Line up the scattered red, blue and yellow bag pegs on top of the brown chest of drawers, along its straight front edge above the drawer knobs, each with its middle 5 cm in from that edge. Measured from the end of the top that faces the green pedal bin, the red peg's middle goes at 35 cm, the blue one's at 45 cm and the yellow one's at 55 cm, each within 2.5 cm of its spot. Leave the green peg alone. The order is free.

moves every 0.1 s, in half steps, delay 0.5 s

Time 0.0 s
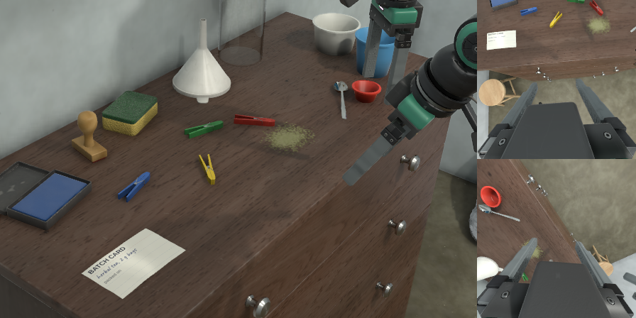C534 R561646522498600500524501403080e598535517 L548645465462588529560500580080e614559416

hold
B501499502
B503497507
B506494514
B509490522
B512487530
B515484538
B517481545
B520478551
B523476557
B526474563
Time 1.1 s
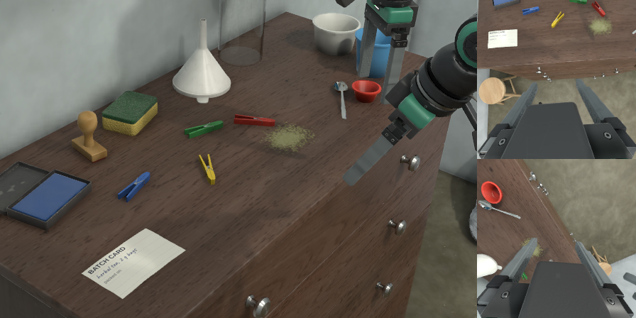C534 R559646522498600500528501404080e596535519 L547645465461588527557500582080e615559419

B528472568
B530469573
B532468577
B534467581
B535466584
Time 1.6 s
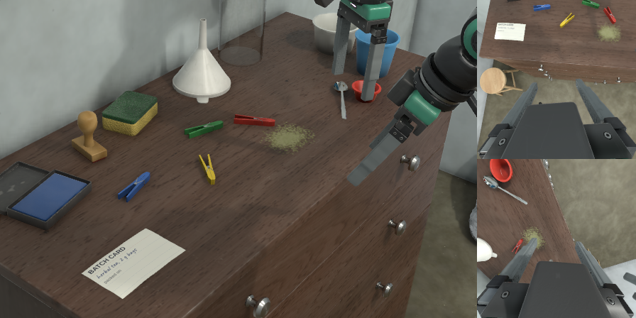C534 R548646524498600500545501411080e583535529 L547645466456588520541500591080e623559435

B536464586
B536464588
B537464589
B537464590
B537463589
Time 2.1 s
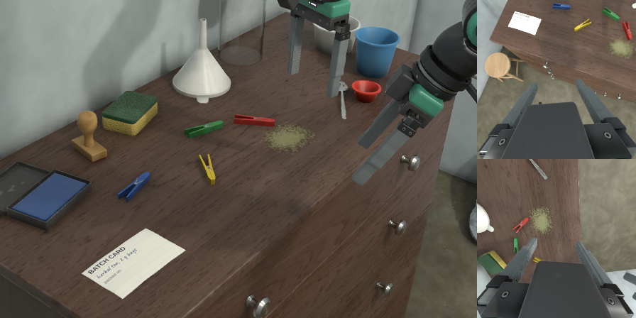C534 R533646524498600499565501424080e568535536 L546645467453588509518500598080e627559453

B537464588
B536464587
B535465585
B534466582
B533468578
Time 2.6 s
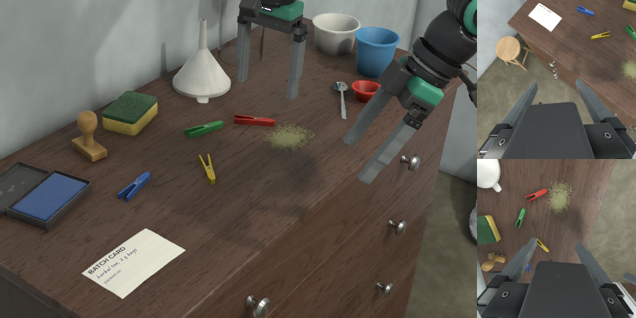C534 R514646517499600499585501448080e544535540 L544645468452588494486500599080e626559479

B531470574
B528472569
B526473564
B524475558
B521478552
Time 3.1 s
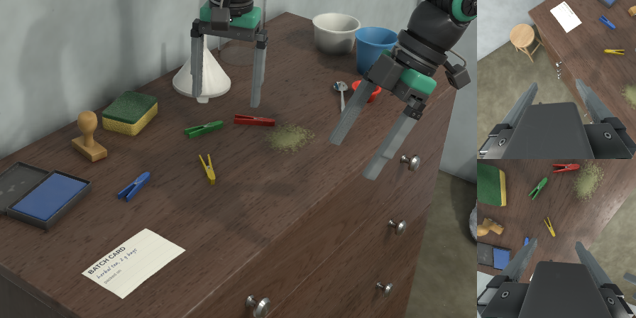C534 R499646507499600499597501476080e521535537 L543645468457588479457500590080e617559504

B518481546
B515483539
B513486532
B510490524
B507493517
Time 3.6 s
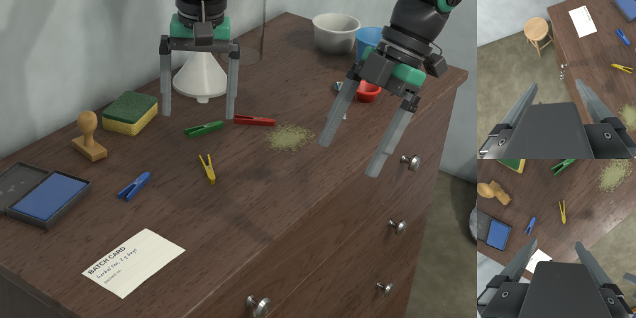C534 R490646495499600499600501500080e503535529 L541645468463588470437500577080e605559520

B503496509
hold
hold
hold
hold
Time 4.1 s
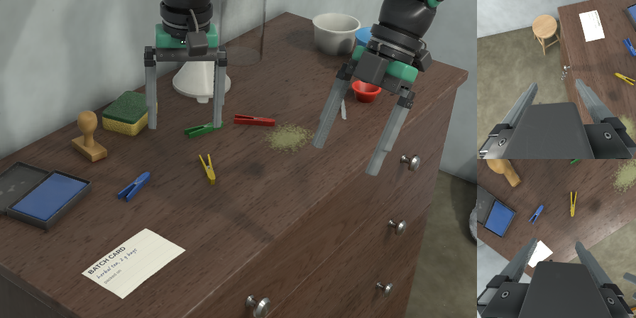C534 R486646487500600498599501514080e495535524 L540645468467588465427500568080e597559528

R500504500e500504500 L500504500
R500516500e500516500 L500516500e500516500
R500534500e501538502 L500534500e500534500
R500554500e505570520 L500552500e499548498
R500566500e508596537 L500566500e495556496
R500568500e508592533 L500566500e498558497
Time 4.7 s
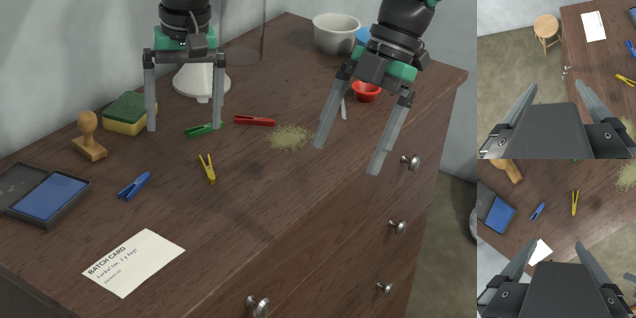C534 R486646486500600498599500515080e494535523 L541645468468588464426500567080e596559529

R500564500e504578518 L500564500e499560498
R499558498e499556498 L500556500e501558502
R499548498e492518463 L500546500e505556504
R499530498e492498463 L500530500e505538504
L500514500
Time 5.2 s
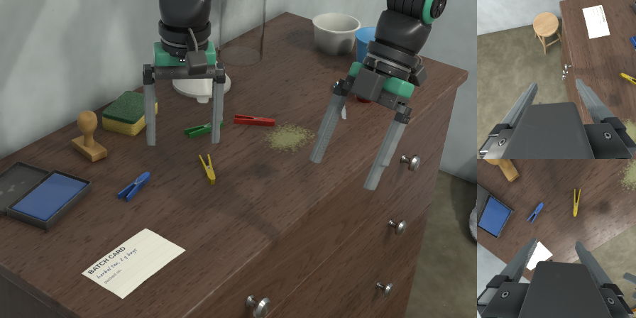C534 R486653486500600498599501515080e495545526 L540652468468588464426500567080e595566528

hold
hold
hold
hold
L498502515500506500460
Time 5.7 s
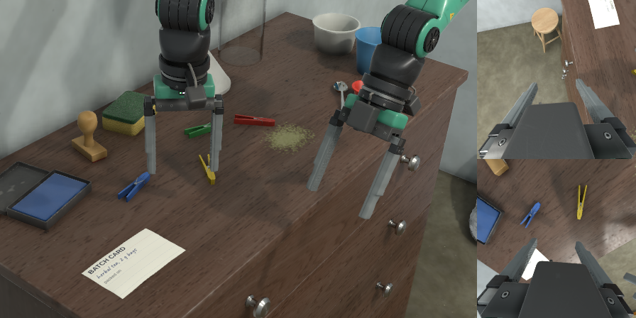C534 R486665486500600498599501515080e494555524 L541664468468588464426500567080e596578529

L492502533500512500460
L486504562502520499460
L479506585502528499460
L473508610502536496473
L469510626502542496500
L466510636503544498500
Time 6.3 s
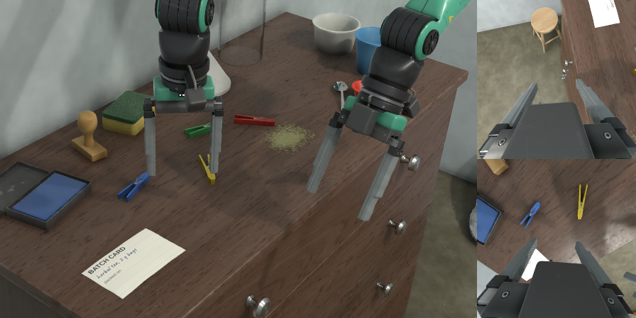C534 R486665486500600498599501515080e494554523 L540664469467588465427500568080e596578529

L466510640503546498500
L467510642503546498500
L467510642502548496500
L468510644502548496500
L466510645502548496500
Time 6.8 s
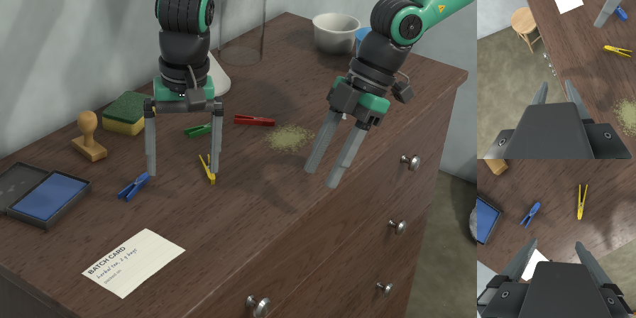C534 R486665486500600498599500515080e494554523 L535665488462589473444501583036e605577524

L466510645502546496500
L469510641504546495500
L471508625502542496500
L477508605502536496500
L482506579501526497500
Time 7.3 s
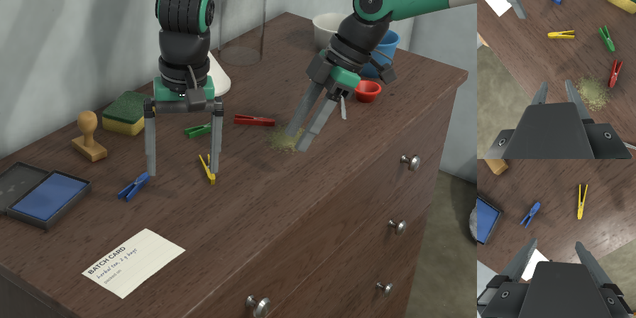C534 R486665486500600498599501515080e494554523 L528667517458590487473501596036e602578505

L488504554502516496500
L493502530502510499500
L497500514
hold
hold
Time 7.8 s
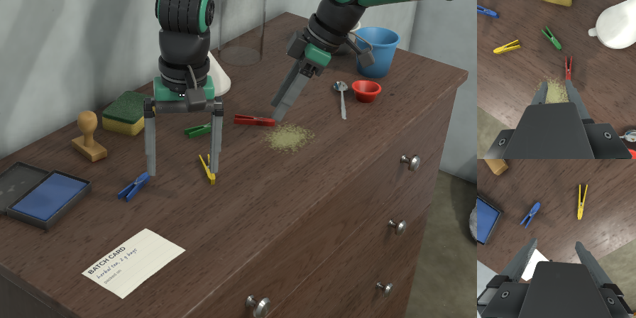C534 R486665486500600498599501515080e494554523 L522669542458591500502501600036e588581507

hold
L494518501499504498500
L488536503499506498500
L488548503500506500500
L491544501
L497534499
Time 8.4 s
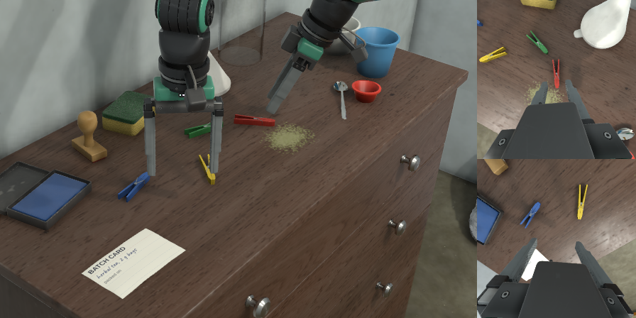C534 R486665486500600498599500515080e494554523 L520669548458591504508500600036e584581510

L500522500
L500512500
hold
L500502500
L500500500500500500473
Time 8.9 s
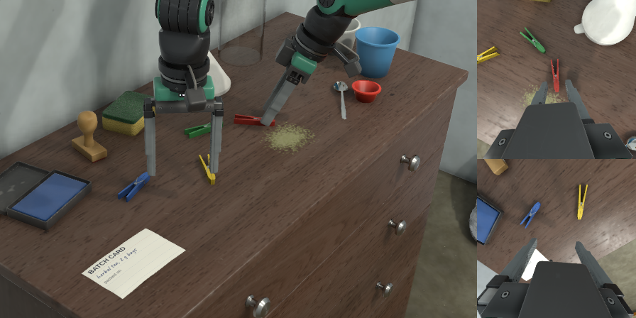C534 R486665486500600498599501515080e494554523 L518677548459591505511500599036e579582515

hold
hold
L500500500
hold
hold
hold
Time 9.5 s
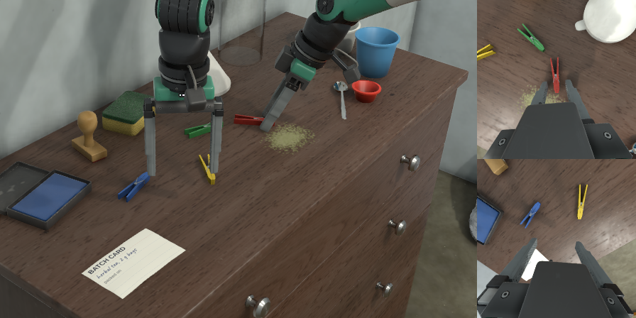C534 R486665486500600498599501515080e494554523 L518679548459591505511500599036e578581516

L500500500500500500497
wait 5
L501486497
L500470493
L503454470500494500500
L503450444500488500500
L508462409500480500500
L511478383500476500500
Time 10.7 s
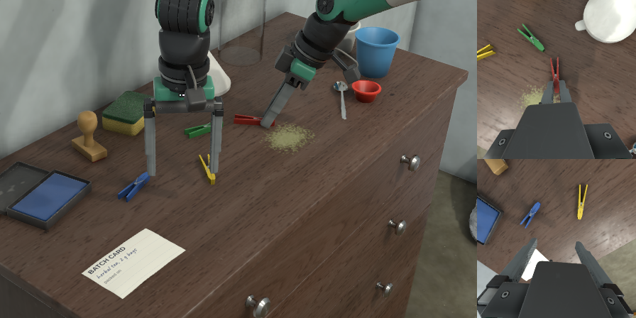C534 R486665486500600498599500515080e494554523 L518679548459591505511500599011e578581516

L512492366500474500500
L512498362500472500500
L511500360498470501500
L512502359498470501500
L511504357498470501500
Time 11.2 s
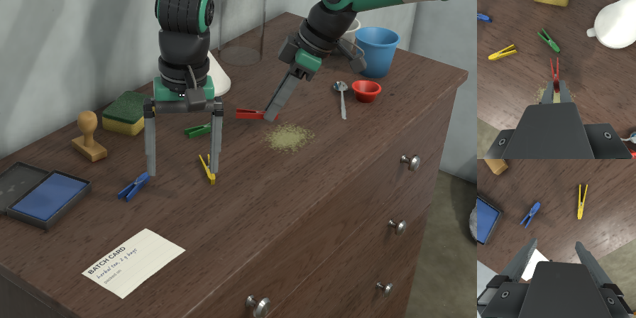C534 R486665486500600498599500515080e494554523 L519670538459591502505500600011e586581509

L512510362498472501500
L510526386497476499500
L507542416497482499500
L505546450
L502538473
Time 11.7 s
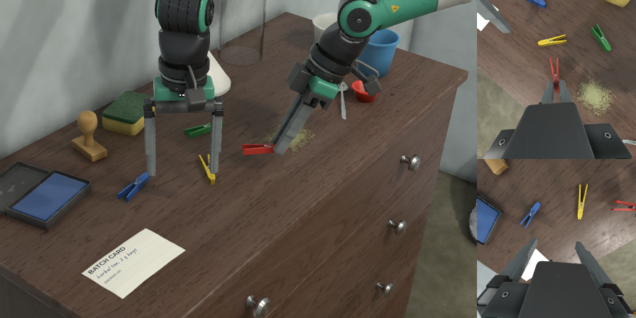C534 R486665486500600498599500515080e494554523 L522670510459591495485499599011e598580512

L501524490
L502514496498500501525
hold
hold
L500500500
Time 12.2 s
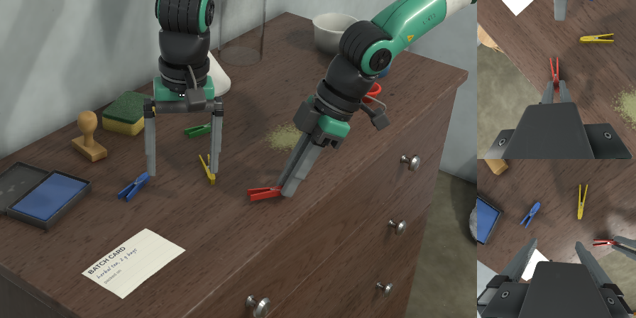C534 R486665486500600498599501515080e494554523 L524676491460591489472499596011e592581518

hold
hold
hold
hold
R500500500500480500460 L499486498
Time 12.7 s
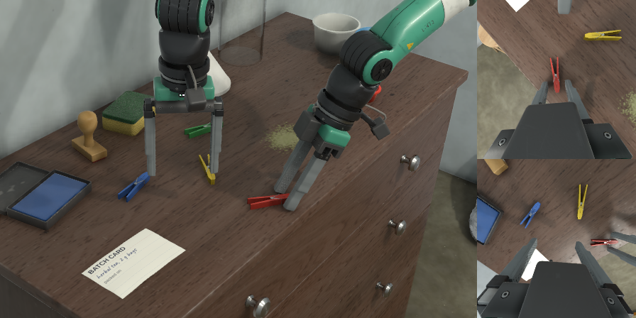C534 R486665486500600498599501515080e494554523 L524679490460591488472500596036e589581517

R500500500500456500460 L500470496
R500500500501424502460 L502448485
R501500502501400502463 L506436471
R501500502499384503500 L507438454
R500500500499376503500 L507452442499500503500
R499500498499374503500 L506472445
R499500498501374502500 L506486456
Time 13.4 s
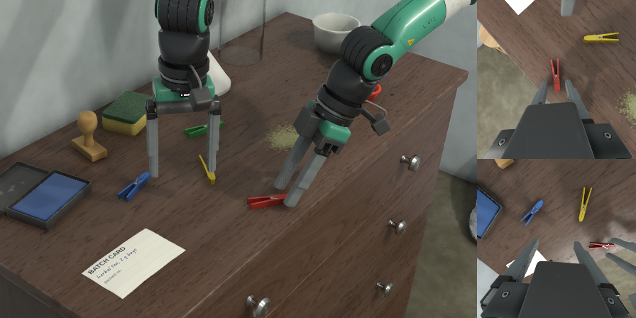C534 R486665486500600498596501529066e494555523 L524676490460591488472500596036e591581517

R500500500501374502500 L503494475
R501500502501374502500 L502498487
R501500502499374503500
R500500500499378503500
R500500500499390503500
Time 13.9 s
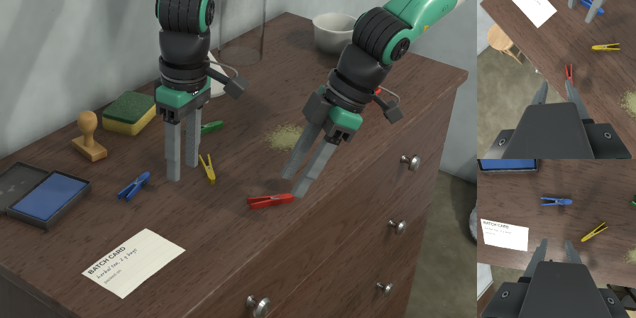C534 R486665486500600498535502594036e494554523 L526666480459590488472500596036e591580522

R498500497499410503500
R491500477491442505500
R482500455481470507500
R475502443473488509500e507552550
R466516467474488511500e508572575
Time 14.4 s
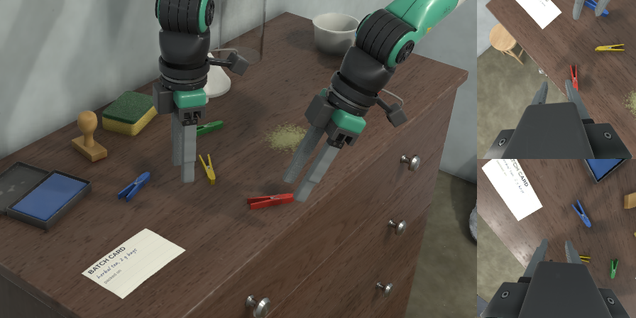C534 R486665486500600498458502591036e494554523 L526665478459590488472500596036e591580522

R460530503475484513500e510584597
R456538539477478516500
R454536559478474521500
R458524573480472524500
R462512579481472526500
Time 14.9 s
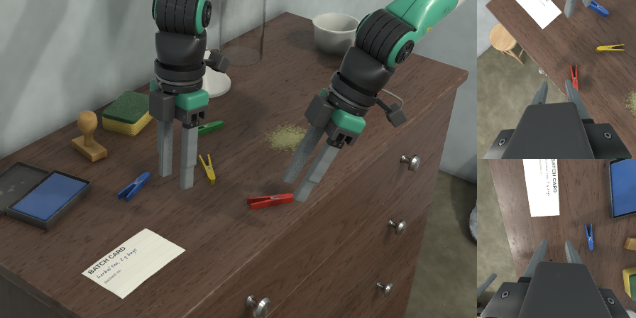C534 R483665479497599487429507571036e494557525 L526665478459590488472500596036e591580522

R470498574482476525500
R477490566486480523500
R484486547490486518500
R492488533493490511500
R495492519497494507500
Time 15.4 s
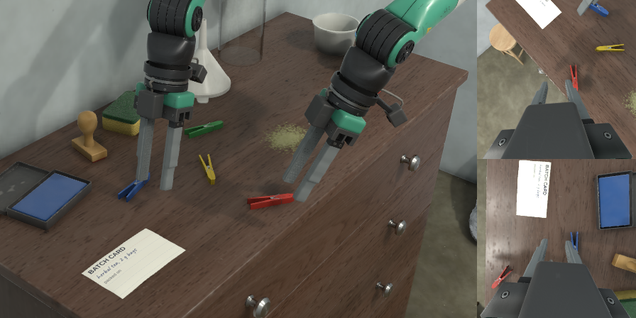C534 R474672488489595471418507556036e496574548 L526665478459590488472500596036e591580522

hold
hold
hold
R497518495
R493536493
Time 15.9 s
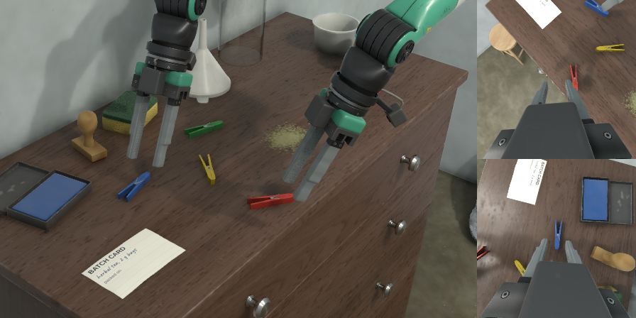C534 R470670500481590461411501545036e503581569 L526665478459590488472500596036e591580522

R492546491
R495544496
R499532498
R500522500
hold
hold
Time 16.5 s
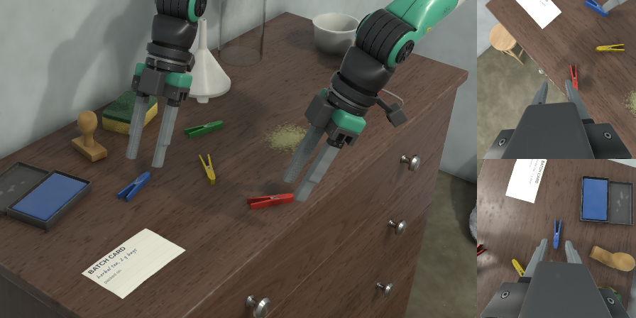C534 R469672500480590461410500544036e502581569 L526665478459590488472500596036e591580522

hold
R501500502500498500473
hold
hold
R500500500
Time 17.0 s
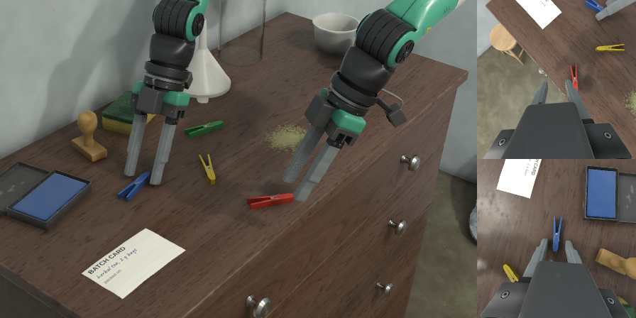C534 R469678499480590461410500545036e499579562 L526665478459590488472500596036e591580522

hold
hold
R500500500500502500497
hold
hold
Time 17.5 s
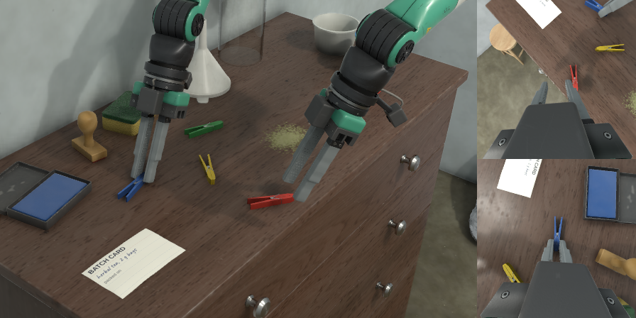C534 R469679499481590461410500544011e499579562 L526665478459590488472500596036e591580522

hold
hold
R502488499500498500500
R507472500
R526456505500492500500
R551450511500486500500
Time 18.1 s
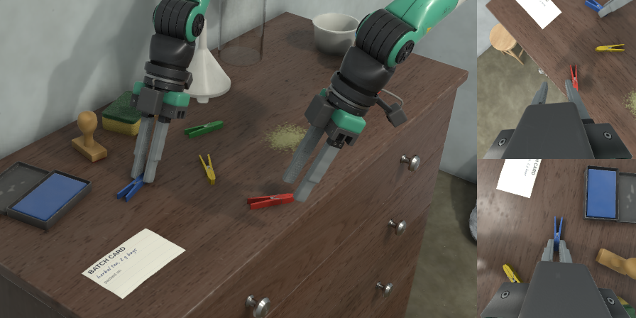C534 R469679499480590461410500544011e499579562 L526665478459590488472500596036e591580522

R586462518500476500500
R610476522498468501500
R626492526498464501500
R632498528499462498500
R634500528499462498500
R636500527499460498500
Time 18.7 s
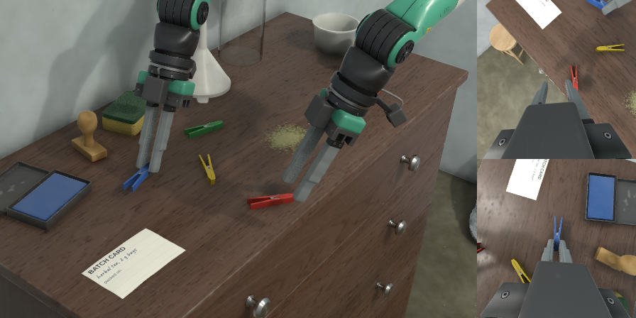C534 R472673500482590460409500541011e503581569 L526665478459590488472500596036e591580522

R636500527499460498500
R636502527499460498500
R634506528501462497500
R632512528501464497500
R608528523501470497500
